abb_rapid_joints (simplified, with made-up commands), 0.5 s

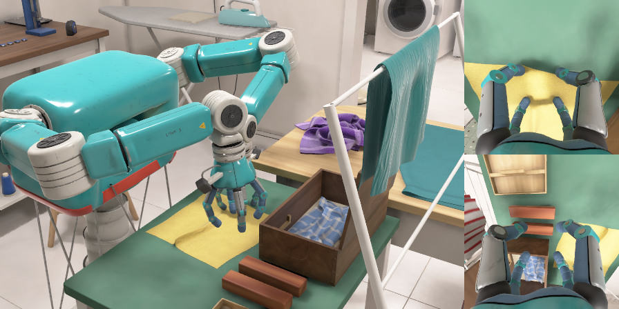R joints 97 48 -67 84 93 -96 -77, 547 -172 166, 13 0 -99, -69 72 -9, 62, tips 0 -38 123, 38 0 123, 0 38 123, -38 0 123. L joints 105 41 -98 113 -83 66 134, 390 87 13, -1 0 -100, 70 71 0, 61, tips 0 38 123, 42 0 124, 0 -37 122, -37 0 123. Torso joints 312. Base. Camera 1025 -934 737, -48 76 -44, 85 53 -1
T_ROB_R: MoveAbsJ [96.6,48.2,-66.6,84.5,92.5,-96.3,-76.8], v10, fine, tool0;
T_ROB_R: g_MoveTo 62.1;
T_ROB_R: Set_thumb [0.0,-37.5,123.3];
T_ROB_R: Set_index [38.2,0.0,123.4];
T_ROB_R: Set_middle [0.0,38.0,123.4];
T_ROB_R: Set_ring [-38.1,0.0,123.3];
T_ROB_L: MoveAbsJ [104.5,41.3,-97.8,112.6,-82.8,66.0,134.3], v10, fine, tool0;
T_ROB_L: g_MoveTo 61.5;
T_ROB_L: Set_thumb [0.0,37.6,123.5];
T_ROB_L: Set_index [42.4,0.0,123.5];
T_ROB_L: Set_middle [0.0,-37.3,122.5];
T_ROB_L: Set_ring [-37.3,0.0,123.3];
Set_torso [311.9];
Set_base [0.0,0.0,0.0];

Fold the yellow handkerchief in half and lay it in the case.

T_ROB_R: MoveAbsJ [95.1,48.5,-67.5,103.8,96.3,-94.8,-57.9], v300, fine, tool0;
T_ROB_R: g_MoveTo 61.7;
T_ROB_R: Set_thumb [0.0,-37.8,123.5];
T_ROB_R: Set_index [37.7,0.0,123.4];
T_ROB_R: Set_middle [0.0,37.7,123.3];
T_ROB_R: Set_ring [-37.8,0.0,123.2];
T_ROB_L: MoveAbsJ [107.3,42.9,-96.1,115.3,-80.2,68.1,135.1], v60, fine, tool0;
T_ROB_L: Set_thumb [0.0,37.7,123.7];
T_ROB_L: Set_index [38.3,0.0,123.0];
T_ROB_L: Set_middle [0.0,-37.3,123.5];
T_ROB_L: Set_ring [-38.0,0.0,123.1];
